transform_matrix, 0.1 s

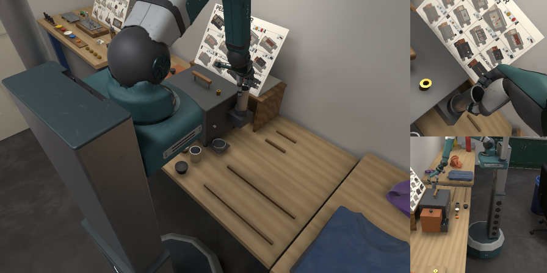R 601 96 1012, 0 1 -100, 99 14 0, 41, tips 15 17 124, 21 73 125, 4 73 125. Base. Camera -205 -395 1658, 54 47 -70, 66 -75 1
matrix: -0.140 0.990 0.003 0.601 0.990 0.140 0.006 0.096 0.005 0.004 -1.000 1.012; gripper: 0.041; thumb: 0.015 0.017 0.124; index: 0.021 0.073 0.125; middle: 0.004 0.073 0.125
base: 0.000 0.000 0.000

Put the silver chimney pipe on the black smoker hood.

matrix: -0.140 0.990 0.003 0.601 0.990 0.140 0.005 0.096 0.005 0.004 -1.000 1.011; gripper: 0.053; thumb: 0.015 0.008 0.124; index: 0.021 0.083 0.125; middle: 0.004 0.083 0.125
